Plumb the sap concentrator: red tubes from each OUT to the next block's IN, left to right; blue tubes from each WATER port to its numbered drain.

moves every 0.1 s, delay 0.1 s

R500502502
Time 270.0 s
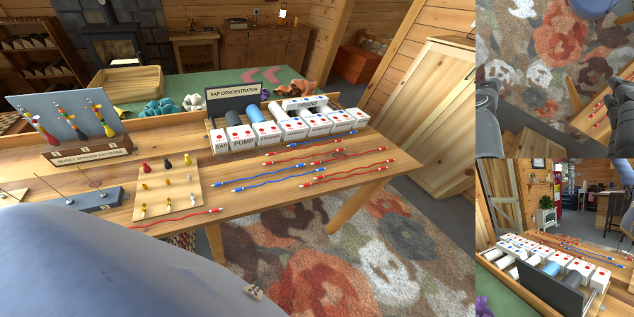C545 R660554283501600500424501565152t500408677i515590678m485590678e646454180 E541547

hold
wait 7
R501501503t500501500i500499500m500499500
R502504506t500509500i500491500m500491500
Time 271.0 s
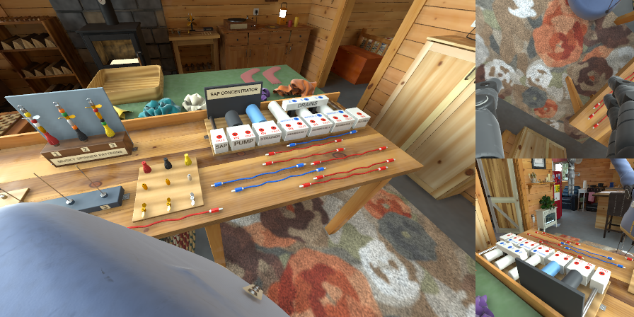C545 R660554283501600500424501565152t500408677i515590678m485590678e647454180 E541547

R505508511t500512500i500488500m500488500
R509515520t500511499i500489499m500489499
R513522528t500508499i500490499m500490499
R516526533t500507500i500489500m500489500
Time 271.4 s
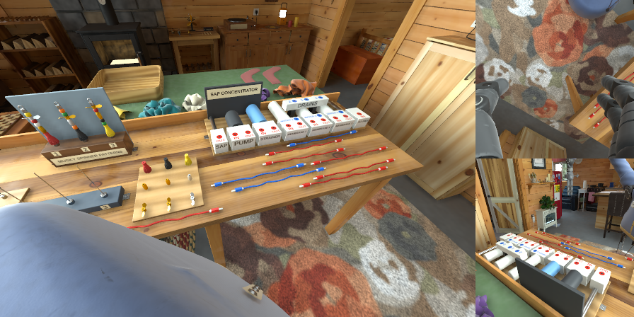C545 R662557287501600500424501565136t500420677i515578678m485578678e649455185 E541547

R516525533t500506500i500488500m500488500
R512519525t500506500i500488500m500488500
R507511515t500507500i500488500m500488500
R503505507t500508500i500488500m500488500
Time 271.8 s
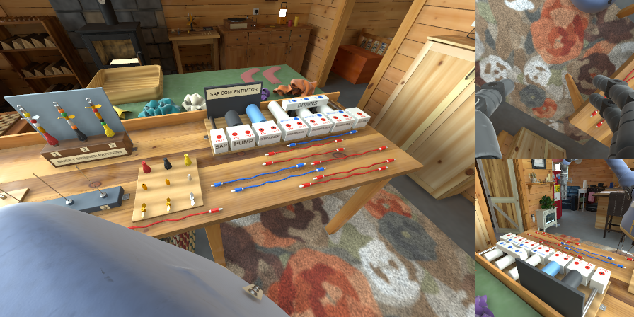C546 R667567299500600499424501565114t500428677i515564678m485564678e652457199 E541547

Rt500508500i500488500m500488500
Rt500509500i500488498m500488498
Rt500509500i500488493m500488493
Rt500510500i500488488m500488488
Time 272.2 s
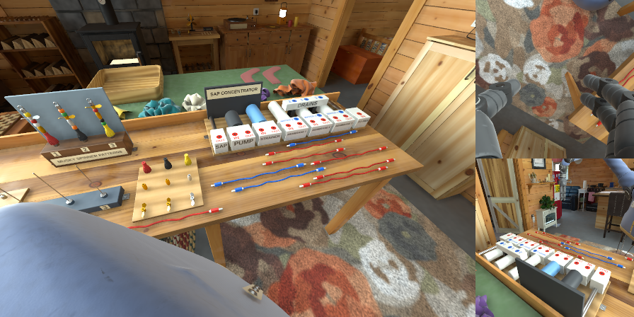C546 R668568300501600500424501565090t500438677i515550678m485550678e653458200 E541547

Rt500510500i500487485m500487485
R501501502t500510499i500489489m500489489
R501501503t500512491i500490494m500490494
Rt500512486i500491498m500491498
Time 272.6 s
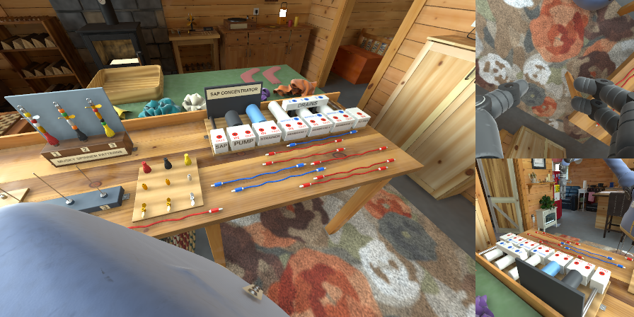C546 R668569301501600500424501565061t500450677i515533662m485533662e653458200 E541547

Rt500511484i500494499m500494499
R501500502t500510490i500494500m500494500
Rt500508495i500497500m500497500
Rt500507499
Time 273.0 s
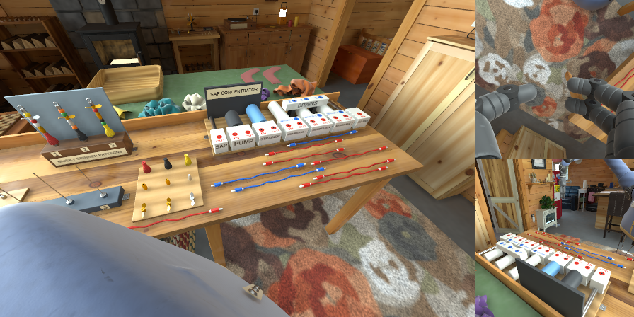C546 R669569301501600500424501565037t500465660i515525660m485525660e653458200 E541547

Rt500506500
R500501502t500506500
Rt500504499i500498499m500498499
Rt500501500i500499500m500499500e497494471
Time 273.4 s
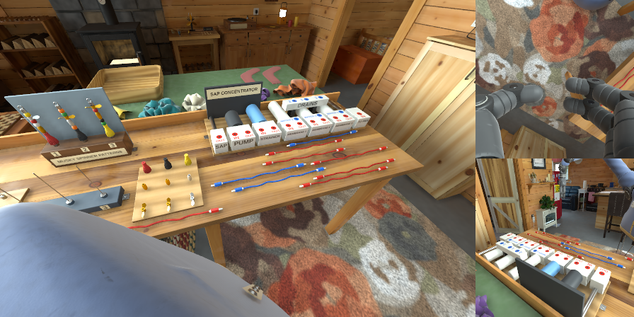C546 R669569301501600500424501565027t500473659i515523660m485523660e653458200 E541547

Rt500501499i500498499m500498499
Rt500501500i500501500m500501500e498491471
Ri500501500m500501500e498489472
R501501502e500487472
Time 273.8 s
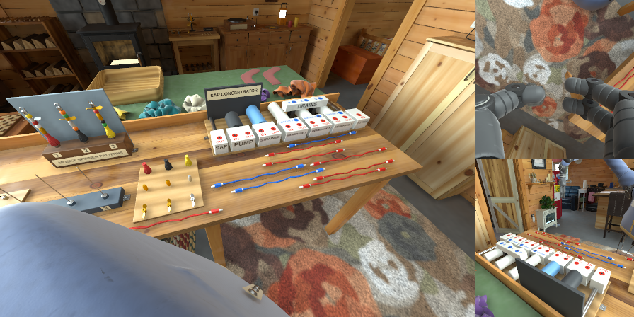C546 R668571301501600500424501565024t500475658i515522660m485522660e654459201 E541547

Re501488472
Re501487472
Re501486472
Re501484473
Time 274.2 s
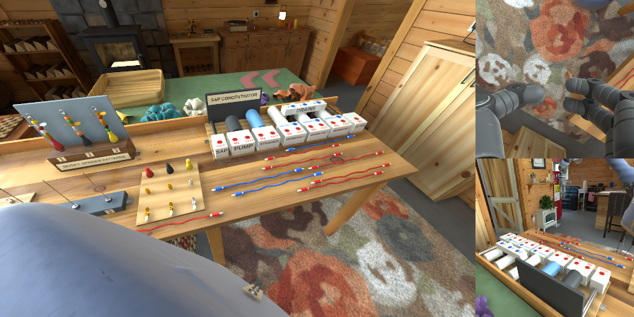C546 R669577301501600500424501565024t500476658i515523660m485523660e657462202 E541547

Re502484473
R500501502e503483474
Re503483474
Re503482474
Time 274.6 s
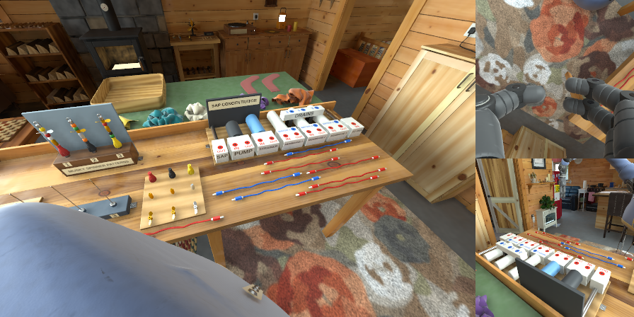C546 R669586301501600500424501565024t500476658i515523660m485523660e660466204 E541547

Re499487472
R501501501499500500500e501485474
Re503482475
Re503483474
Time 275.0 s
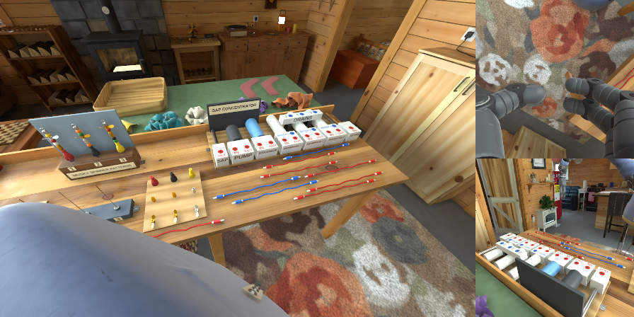C546 R669592301501600499424501565024t500476658i515523660m485523660e662469205 E541547

R500501502e502482473
Re502482473
Re502482473
Re502482473
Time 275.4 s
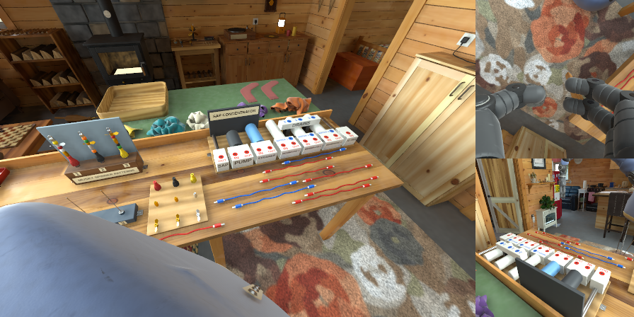C546 R669601301501600499424501565024t500476658i515523660m485523660e666473208 E541547

Re502482473
Re503483474
Re503482474
R501500502e502481474
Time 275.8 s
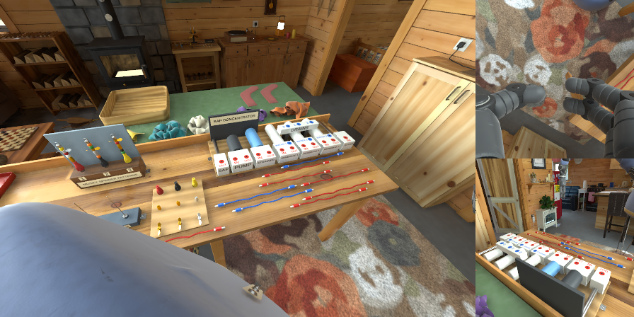C546 R669610302501600499424501565024t500476658i515523660m485523660e668477210 E541547

Re501483473
Re500486472
Re499487471
hold
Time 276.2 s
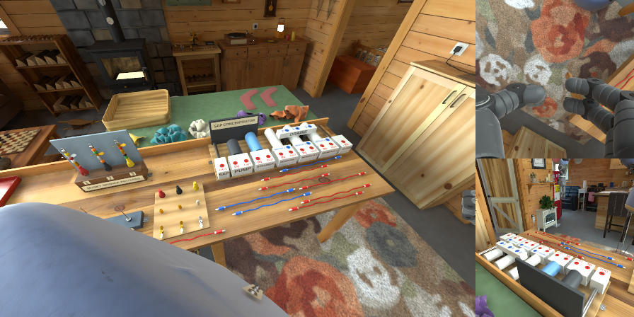C546 R669617302501600499424501565024t500476658i515523660m485523660e671480213 E541547

Re498489470
hold
hold
hold
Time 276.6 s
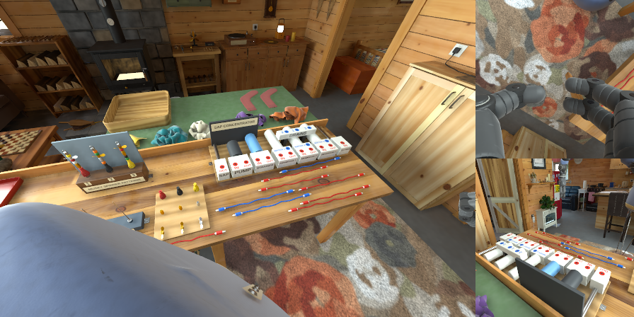C546 R669619302501600499424501565024t500476658i515523660m485523660e671481213 E541547

hold
B500500501
B498497506
B496491516
R501500501 B493485527
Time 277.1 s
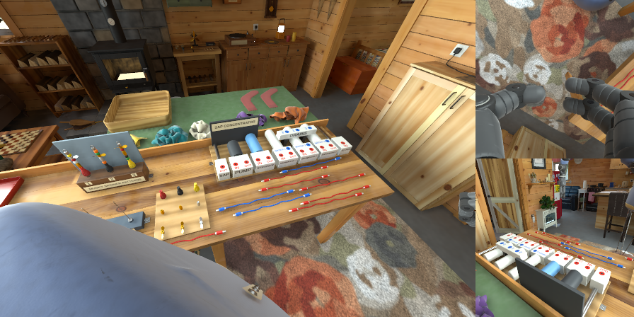C546 R669619302501600499424501565024t500476658i515523660m485523660e671481213 E541547

B491480537
B488475547
B486470556
B487465566
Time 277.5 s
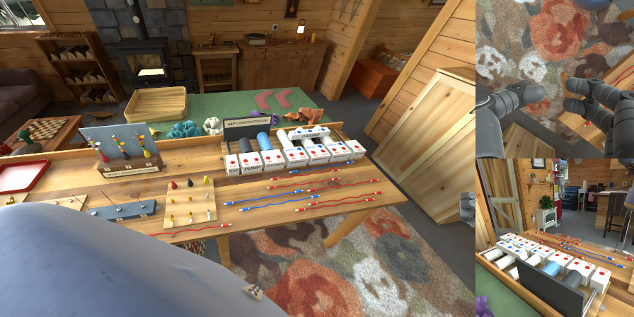C546 R669619301501600499424501565024t500476658i515523660m485523660e671481211 E541547

B487460574
B483457578
B480456580
B475452584
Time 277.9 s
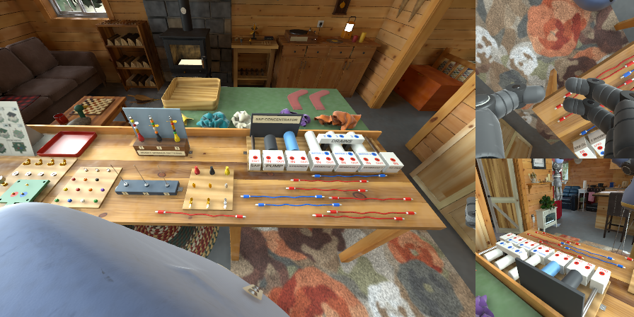C547 R669619295501600499424501565024t500476658i515523660m485523660e672482199 E541547

B476453584
B482458579
B486462573
B488464569
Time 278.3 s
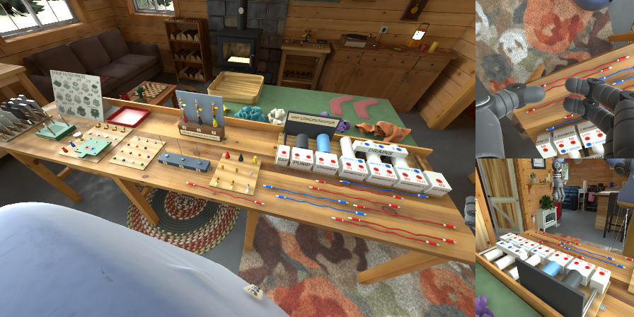C547 R667618295501600499424502565024t500476658i515523660m485523660e670480198 E541547

B488465564
B489467558
B489471550
B490477541
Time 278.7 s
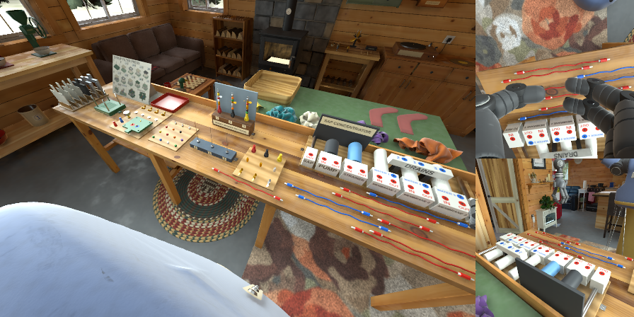C547 R670618293501600499424501565024t500476658i515523660m485523660e673481197 E541547

B492484532
B495491522
B498497510
hold
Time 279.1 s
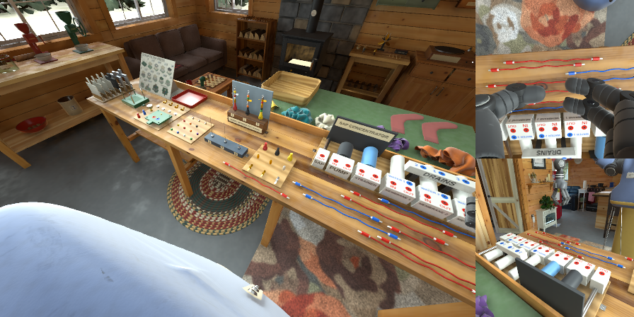C547 R666619295500600499424501565024t500476658i515523660m485523660e667481200 E541547

hold
hold
hold
hold
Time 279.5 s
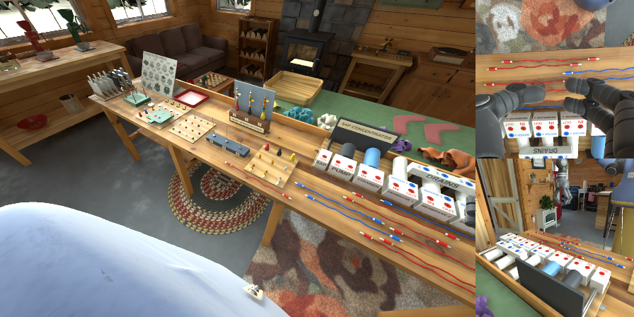C547 R667618295501600499424502565024t500476658i515523660m485523660e670480199 E541547

hold
hold
hold
hold
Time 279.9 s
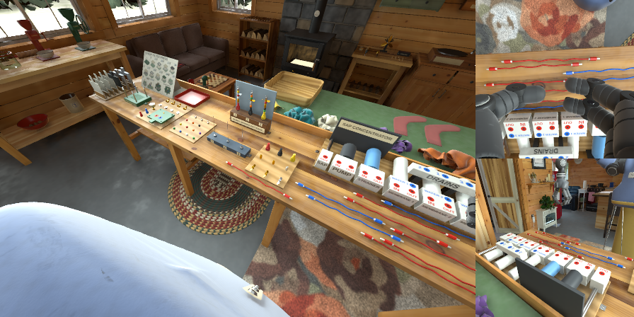C547 R669619295501600499424501565024t500476658i515523660m485523660e671481199 E541547

R500501500
E487500
E462499
E428499
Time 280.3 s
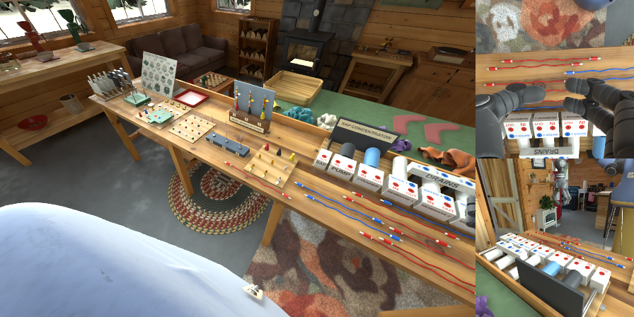C547 R667619296501600499423501564024t500476658i515523660m485523660e670481200 E540547

E395498
E372498
E361498
E365498
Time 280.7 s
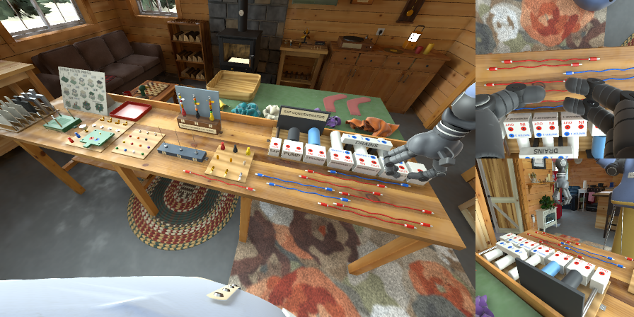C546 R631618353501600500405501531024t500476658i515523660m485523660e670481265 E518547

E383498
E414498
hold
hold
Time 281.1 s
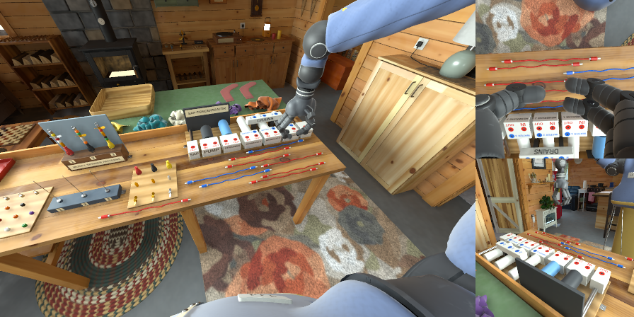C545 R552619402501600500402501480024t500476658i515523660m485523660e629481345 E488546

hold
hold
hold
hold
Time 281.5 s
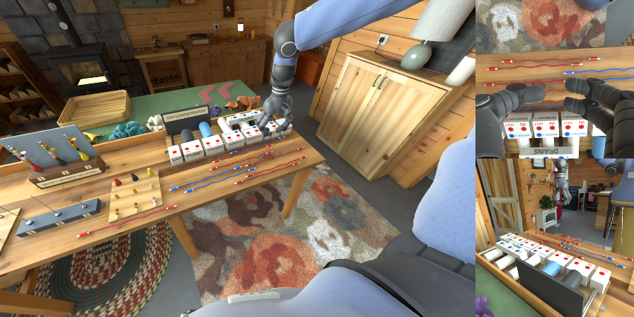C545 R539619405501600500404501472024t500476658i515523660m485523660e620481354 E484546

hold
R503504499502499503500
R506505495505497507500
R511507489510495512500e548502466
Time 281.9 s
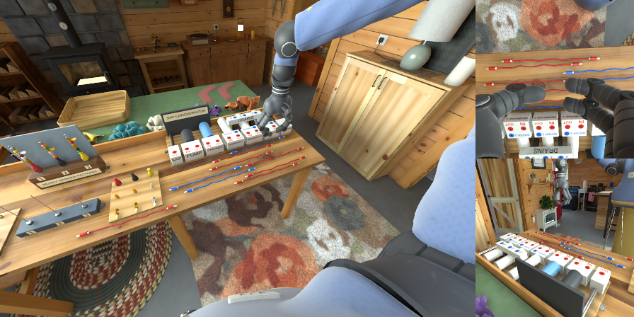C545 R539619405500600501404500472024t500476658i515523660m485523660e622482354 E484546

R513509484514494516500e557500453
R512510481515493518500e560506448
R511510481515493518500e562515446
R511510483515493518500e563524444
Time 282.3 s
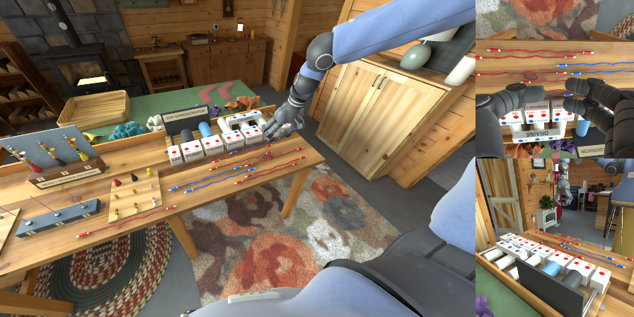C545 R543622399479596518408487462024t500476658i515523660m485523660e644486338 E484546

R509509486513494515500e556529449
R508508490510495512500e545530457
R506508493508496510500e539528461
R506508493507496510500e534528462
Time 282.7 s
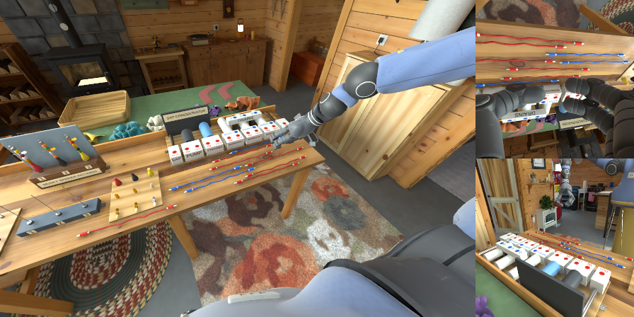C545 R547624394457584533416476451024t500476658i515523660m485523660e666498321 E484546

R506508493507496510500e532527461
R506507492508496510500e527523461
R506508491509496510500e521515464
R506508491509496510500e513503469
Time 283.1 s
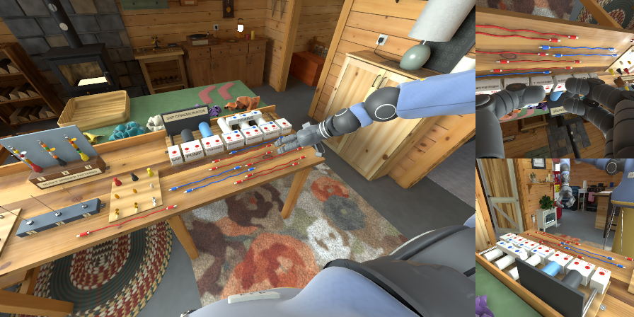C545 R549626390444573539423471443024t500476658i515523660m485523660e679512308 E484546

R506508492509495510500e506491477
R507508492509495510500e503487482
R510509494509495510500e503491485
R515514497511491508500e503496489
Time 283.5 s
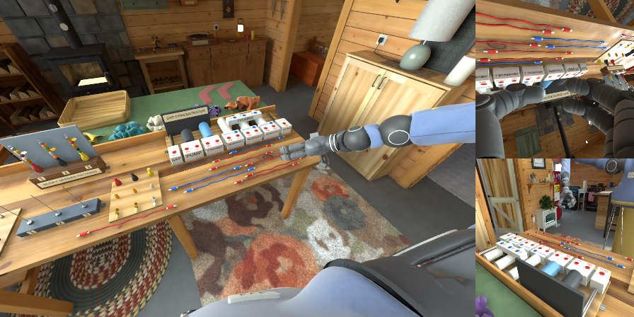C545 R551628386432559543432469434024t500476658i515523660m485523660e683517299 E484546

R520520503512487504500e499495498
R524525517509483494500e494490508
R524528528505480484500e491487514
R519523529503483482500e490485515
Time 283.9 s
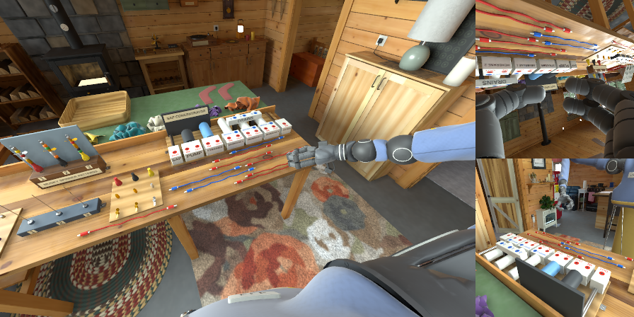C545 R559635387422550538446478419024t500476658i515523660m485523660e685521301 E484546

R514517524501488484500e489482515
R512513520500490485500e487477516
R511513518501491485500e483474520
R510513518501491485500
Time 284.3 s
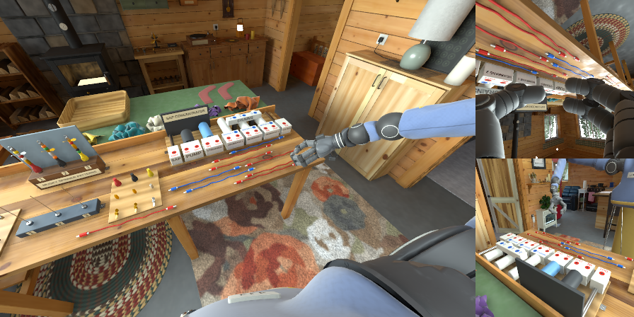C545 R566643396429567523461491408024t500476658i515523660m485523660e681521307 E484546

R510512519501491485500
R511513520500491485500
R512514520500491486500
R512514521501491486500
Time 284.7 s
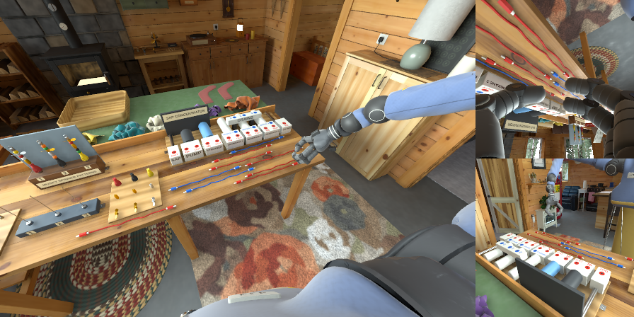C545 R570648403442580515473499404024t500476658i515523660m485523660e670511322 E484546

R515517525501488482500e464472532
R517520529501486479500e462481536
R518523532501485477500e462489537
R519524533502484475500e460495538
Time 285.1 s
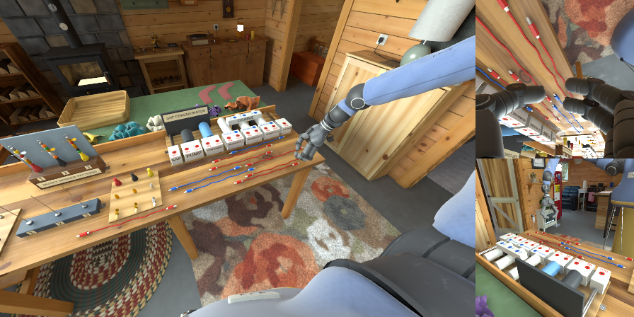C545 R576655412462592508492505400024t500476658i515523660m485523660e654503339 E484546

R520524533502483474500e458499538
R519524532502484475500e449497540
R517525530502485476500e440493540
R514526524502487480500e443495535
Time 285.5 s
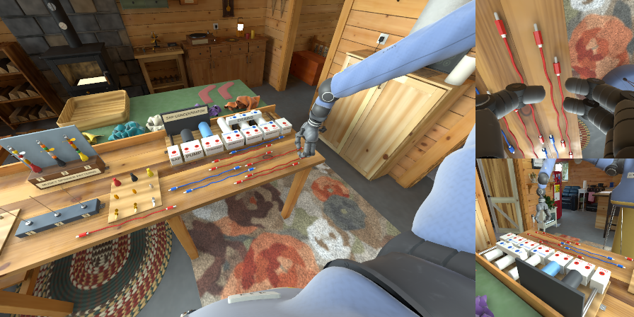C545 R584665425495600504518505402024t500476658i515523660m485523660e634505357 E484546

R512528518502490484500e459505526
R509526511501494490500e485514514
R506522505e501514505
R504516502501500499500
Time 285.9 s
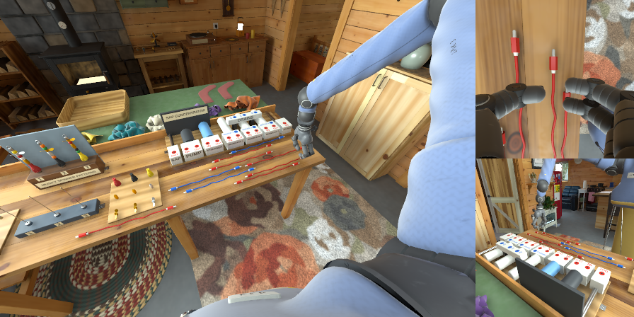C545 R590676432517598506534500406024t500476658i515523660m485523660e618509370 E484546

R502512501
R500508501
hold
hold
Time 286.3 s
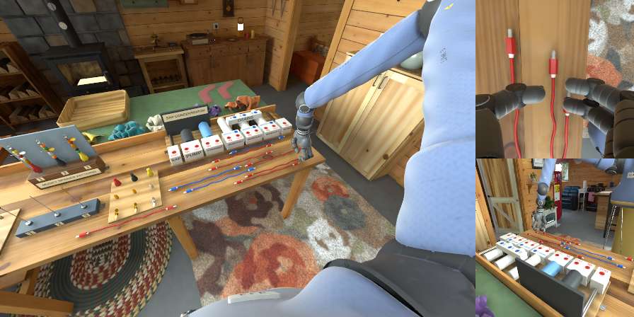C545 R590681433518598507534501406024t500476658i515523660m485523660e617514372 E484546

hold
hold
hold
R501503502
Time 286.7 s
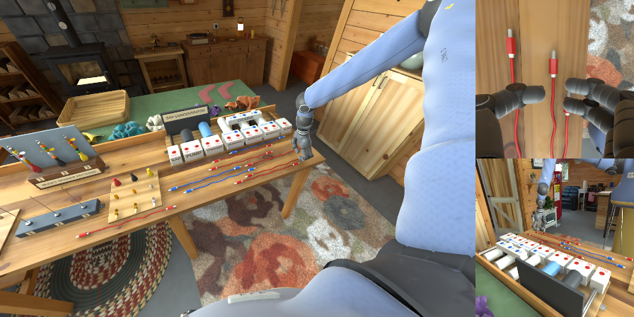C545 R590681433518598507534501406024t500476658i515523660m485523660e617513372 E484546

R502505502
hold
hold
hold
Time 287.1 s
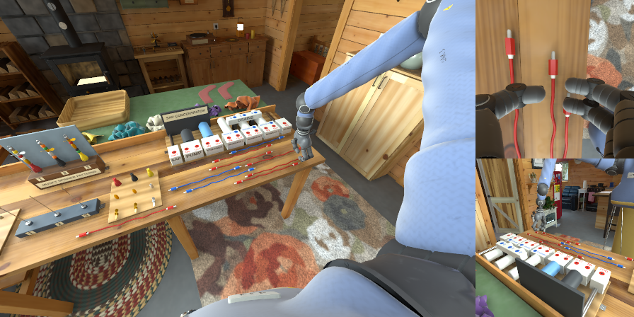C545 R590681433518598507534501406024t500476658i515523660m485523660e617514372 E484546

R502499495503500502500
R504494487506501504500
R507488477510501506500
R508484470513501508500
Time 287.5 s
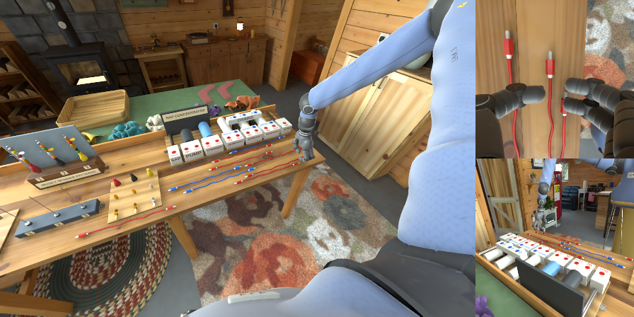C545 R591680430515598511534506406024t500476658i515523660m485523660e623512368 E484546

R507484470514501509500
R506487474512501508500
R504489479510501507500
R504490481510501506500
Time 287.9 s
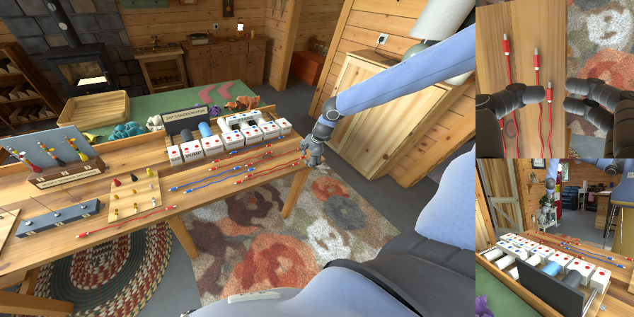C545 R594671419505595530530528409024t500476658i515523660m485523660e648510349 E484546

R505491481510501506500e554517443
R505493482508500506500
R504495485507500505500
R502495488506501504500e528510460
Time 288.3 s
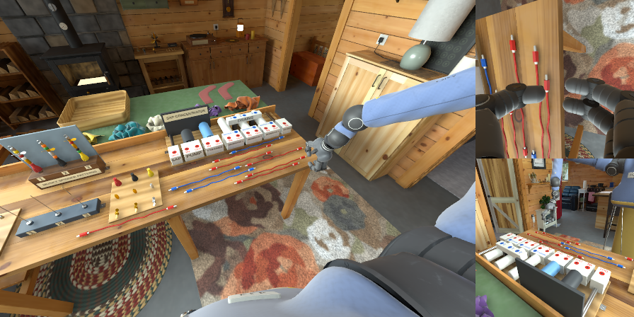C545 R596666411497590544526543414024t500476658i515523660m485523660e668518330 E484546

R502495489506501504500e519500466
R502495489506500504500e515492467
R502495488506500504500e511486470
R503494488506501504500e506480475
